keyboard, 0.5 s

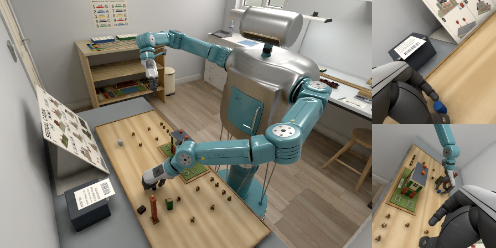R -132 446 865, 0 100 0, 23 0 -97, 12, tips 15 28 124, 15 66 125, 6 44 74. L -93 641 482, -7 98 20, 95 0 31, 15, tips 15 -25 125, 15 -68 125, 7 -43 74. Base. Camera 680, 2 59 81, 100 -4 0

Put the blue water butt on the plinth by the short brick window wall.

R> x1 L> x13 thumb 0 -10 0 index 0 8 0
